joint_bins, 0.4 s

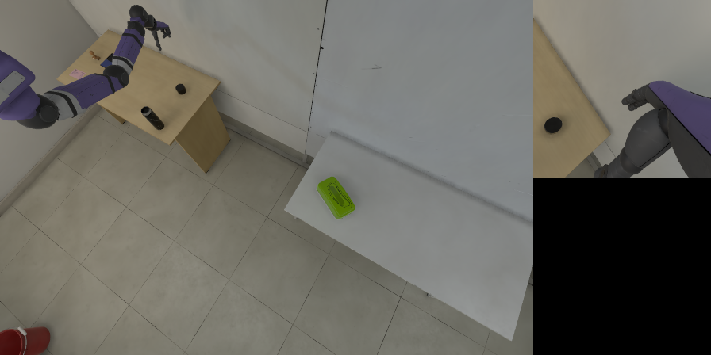R joints 73 54 51 -8 -76 4, 246 -689 469, -5 13 -99, 36 -92 -14, 93, tips 15 -10 122, 24 103 119, 6 105 123, -9 32 79, -18 32 71. Torso joints 528. Base. Camera -946 -20 1440, 25 -25 -94, -85 -52 -8

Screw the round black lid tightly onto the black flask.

128 128 128 128 128 128 255 128 128 128 128 128 128 128 128 128 128 128 128 128 128 128 128 190 128 128
